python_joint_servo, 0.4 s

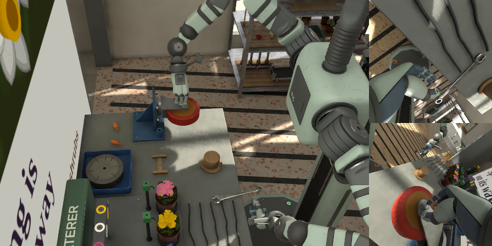R joints 133 16 -2 98 -34 -39 -87, 473 -168 118, 1 -1 -100, -8 100 -1, 11, tips 13 23 105, 13 56 105, 6 37 62, -8 34 55. L joints 118 105 21 133 37 -5 32, 255 194 0, 23 -96 -15, 4 -14 99, 20, tips 13 -24 105, 20 -56 105, 5 -56 105, -8 -34 56. Torso joints 762. Base. Camera 524 860 1082, -4 -69 -72, -100 4 2
right.servo_j([2.315, 0.283, -0.030, 1.708, -0.588, -0.686, -1.519])
right.gripper.move(0.011)
right.move_thumb(0.013, 0.023, 0.105)
right.move_index(0.013, 0.056, 0.105)
right.move_middle(0.006, 0.037, 0.062)
right.move_ring(-0.008, 0.034, 0.055)
left.servo_j([2.067, 1.829, 0.370, 2.326, 0.639, -0.086, 0.551])
left.gripper.move(0.020)
left.move_thumb(0.013, -0.024, 0.105)
left.move_index(0.020, -0.056, 0.105)
left.move_middle(0.005, -0.056, 0.105)
left.move_ring(-0.008, -0.034, 0.056)
torso.move(0.762)
base.move(0.000, 0.000, 0.000)

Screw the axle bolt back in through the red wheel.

right.servo_j([2.116, 0.137, 0.004, 1.320, -0.813, -1.253, -1.891])
right.move_thumb(0.013, 0.023, 0.104)
right.move_index(0.012, 0.055, 0.105)
left.move_thumb(0.013, -0.023, 0.105)
left.move_ring(-0.008, -0.034, 0.055)
